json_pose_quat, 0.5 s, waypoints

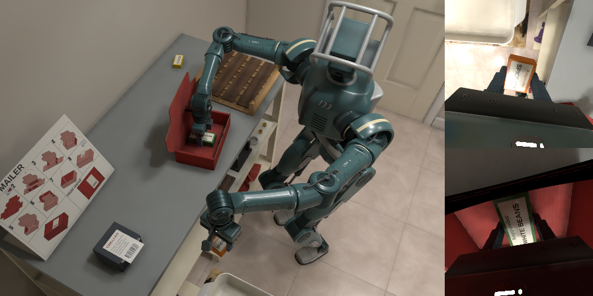R 466 -226 22, 0 0 -100, -62 -79 0, 59. L 613 327 233, -1 2 -100, 49 -87 -2, 49. Base. Camera 815 818 1365, -24 -57 -79, -92 39 0
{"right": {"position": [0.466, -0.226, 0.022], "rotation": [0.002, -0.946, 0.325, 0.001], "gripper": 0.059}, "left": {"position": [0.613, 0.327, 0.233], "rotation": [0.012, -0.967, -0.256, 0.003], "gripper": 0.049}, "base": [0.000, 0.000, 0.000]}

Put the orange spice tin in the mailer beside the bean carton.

{"right": {"position": [0.458, -0.232, 0.119], "rotation": [0.004, -0.945, 0.327, -0.001]}, "left": {"gripper": 0.041}}
